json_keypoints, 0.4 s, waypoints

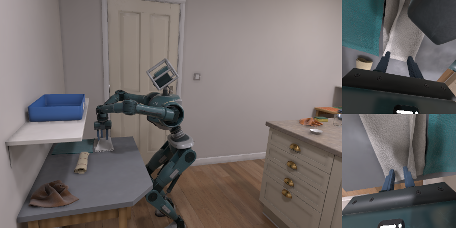R 476 -126 801, 1 1 -100, 100 0 1, 24. L 494 39 843, 0 0 -100, -100 0 0, 46. Base. Camera 567 1673 1426, -32 -92 -24, -95 32 4
{"right": {"points": [474.7, -127.2, 921.1, 453.9, -125.6, 800.9, 497.6, -125.5, 801.3]}, "left": {"points": [494.2, 39.3, 962.8, 461.0, 39.3, 842.7, 527.5, 39.2, 842.8]}, "base": [0.0, 0.0, 0.000]}

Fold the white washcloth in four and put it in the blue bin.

{"right": {"points": [475.6, -127.2, 905.8, 459.9, -125.4, 785.7, 493.3, -125.3, 786.0]}, "left": {"points": [494.3, 39.4, 962.6, 461.1, 39.5, 842.6, 527.5, 39.4, 842.6]}, "base": [0.0, 0.2, 0.000]}
